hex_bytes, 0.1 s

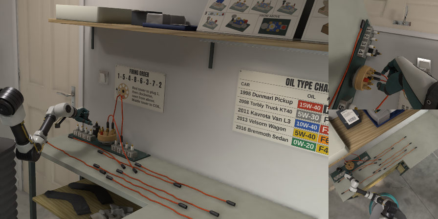R -400 637 2066, 80 53 29, -30 -6 95, 14, tips 15 26 124, 15 68 125, 6 43 74, -10 40 66, -22 39 59. Base. Camera 1595, 2 25 97, 100 -6 0

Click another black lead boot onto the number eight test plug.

7D470B8768AB80E882D9C800800800800800800800800800800800800800800800800800800
